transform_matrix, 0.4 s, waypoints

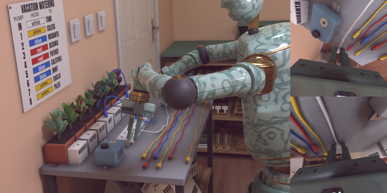R 535 -280 18, 18 -59 -79, 95 30 -1, 19. L 517 311 96, 17 33 -93, -93 -27 -26, 12. Base. Camera 106 1557 632, 26 -92 -29, -96 -26 -6
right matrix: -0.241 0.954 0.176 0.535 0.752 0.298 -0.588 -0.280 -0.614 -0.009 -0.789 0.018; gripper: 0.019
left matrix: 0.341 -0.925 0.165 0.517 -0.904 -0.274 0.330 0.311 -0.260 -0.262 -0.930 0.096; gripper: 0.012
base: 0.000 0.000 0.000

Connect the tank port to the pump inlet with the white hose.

right matrix: -0.241 0.954 0.179 0.536 0.751 0.300 -0.588 -0.282 -0.615 -0.007 -0.789 0.014
left matrix: 0.341 -0.925 0.165 0.517 -0.903 -0.274 0.330 0.312 -0.260 -0.262 -0.930 0.096; gripper: 0.000
